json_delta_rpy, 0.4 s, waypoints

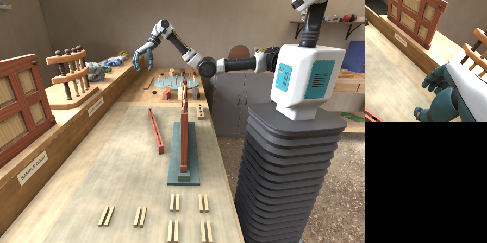R 656 -306 371, 0 32 -95, 97 22 7, 40, tips 15 19 125, 21 74 126, 4 75 125, -13 75 122, -28 77 109. Base. Camera 657 786 598, -16 -88 -44, -98 18 1

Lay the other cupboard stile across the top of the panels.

{"arm": {"position": {"x": -16.8, "y": -16.1, "z": -143.3}, "rotation": {"roll": 17.1, "pitch": 5.7, "yaw": 3.1}, "grip": 0.41, "thumb": {"thumb_x": 0.1, "thumb_y": 0.5, "thumb_z": 0.0}, "index": {"index_x": 0.0, "index_y": 0.1, "index_z": 0.0}, "middle": {"middle_x": 0.0, "middle_y": 0.1, "middle_z": 0.0}, "ring": {"ring_x": 0.0, "ring_y": 0.1, "ring_z": 0.0}, "little": {"little_x": 0.0, "little_y": 0.2, "little_z": 0.0}}, "base": {"forward": 0.3, "left": -0.4, "turn_left": 0.0}}
